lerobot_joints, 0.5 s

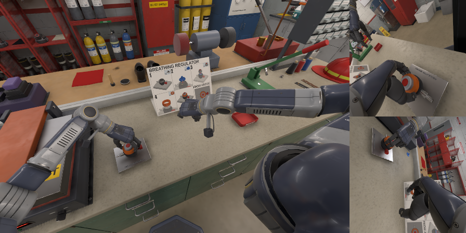R joints 74 102 -105 118 68 -32 -1, 473 -250 187, 34 -26 -91, 62 79 1, 33, tips 15 13 125, 15 80 125, 6 43 74, -10 40 66, -21 39 60. L joints 23 62 -71 63 93 -86 -81, 493 48 81, 0 1 -100, 42 91 1, 52, tips 15 -13 124, 25 -78 125, 7 -80 125, -10 -40 62, -21 -40 55. Torso joints 672. Base. Head -22 47. Camera 107 -31 653, 63 -26 -73, -38 -93 0
{"right_j1.pos": 74.0, "right_j2.pos": 101.6, "right_j3.pos": -105.0, "right_j4.pos": 117.9, "right_j5.pos": 67.6, "right_j6.pos": -31.8, "right_j7.pos": -1.1, "right_grip.pos": 35, "right_thumb_x.pos": 15.2, "right_thumb_y.pos": 13.5, "right_thumb_z.pos": 124.6, "right_index_x.pos": 15.0, "right_index_y.pos": 80.2, "right_index_z.pos": 125.3, "right_middle_x.pos": 6.0, "right_middle_y.pos": 43.2, "right_middle_z.pos": 74.3, "right_ring_x.pos": -9.9, "right_ring_y.pos": 40.2, "right_ring_z.pos": 66.5, "right_little_x.pos": -21.4, "right_little_y.pos": 39.2, "right_little_z.pos": 60.1, "left_j1.pos": 22.6, "left_j2.pos": 62.3, "left_j3.pos": -71.3, "left_j4.pos": 62.8, "left_j5.pos": 93.2, "left_j6.pos": -86.0, "left_j7.pos": -80.8, "left_grip.pos": 54, "left_thumb_x.pos": 14.7, "left_thumb_y.pos": -12.6, "left_thumb_z.pos": 124.2, "left_index_x.pos": 24.6, "left_index_y.pos": -78.3, "left_index_z.pos": 125.1, "left_middle_x.pos": 6.7, "left_middle_y.pos": -80.2, "left_middle_z.pos": 125.3, "left_ring_x.pos": -9.7, "left_ring_y.pos": -40.3, "left_ring_z.pos": 61.7, "left_little_x.pos": -20.9, "left_little_y.pos": -40.0, "left_little_z.pos": 55.3, "t1.pos": 672.2, "forward.pos": 0.0, "left.pos": 0.0, "turn_left.pos": 0.0, "pan.pos": -22.1, "tilt.pos": 47.1}

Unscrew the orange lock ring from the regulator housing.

{"right_j1.pos": 73.8, "right_j2.pos": 101.6, "right_j3.pos": -104.9, "right_j4.pos": 117.8, "right_j5.pos": 67.6, "right_j6.pos": -31.9, "right_j7.pos": -1.1, "right_grip.pos": 35, "right_thumb_x.pos": 15.3, "right_thumb_y.pos": 13.3, "right_thumb_z.pos": 123.9, "right_index_x.pos": 15.0, "right_index_y.pos": 80.4, "right_index_z.pos": 125.3, "right_middle_x.pos": 6.0, "right_middle_y.pos": 43.2, "right_middle_z.pos": 74.3, "right_ring_x.pos": -9.9, "right_ring_y.pos": 40.1, "right_ring_z.pos": 66.8, "right_little_x.pos": -21.1, "right_little_y.pos": 39.2, "right_little_z.pos": 60.4, "left_j1.pos": 39.2, "left_j2.pos": 51.0, "left_j3.pos": -78.2, "left_j4.pos": 93.0, "left_j5.pos": 57.2, "left_j6.pos": -64.7, "left_j7.pos": -10.5, "left_grip.pos": 38, "left_thumb_x.pos": 16.4, "left_thumb_y.pos": -35.8, "left_thumb_z.pos": 120.3, "left_index_x.pos": 22.9, "left_index_y.pos": -64.5, "left_index_z.pos": 123.1, "left_middle_x.pos": 6.3, "left_middle_y.pos": -65.0, "left_middle_z.pos": 122.0, "left_ring_x.pos": -9.7, "left_ring_y.pos": -41.2, "left_ring_z.pos": 57.0, "left_little_x.pos": -21.2, "left_little_y.pos": -40.9, "left_little_z.pos": 52.1, "t1.pos": 672.0, "forward.pos": 0.0, "left.pos": -0.1, "turn_left.pos": 0.0, "pan.pos": -22.0, "tilt.pos": 47.1}
